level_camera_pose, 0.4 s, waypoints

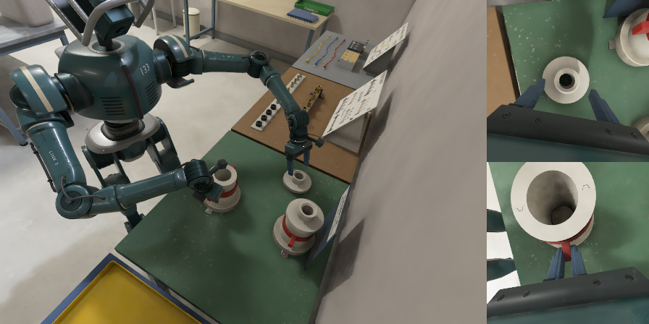R -33 719 479, 16 94 29, 88 0 -48, 13. L 309 723 647, 22 93 -28, -78 0 -63, 84. Base. Camera 812, 8 74 67, 99 -11 0
R492680370516594529588500452013 L577681412522593472422500437084 B500500500

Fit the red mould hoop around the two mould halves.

R492681370516594529588500452001
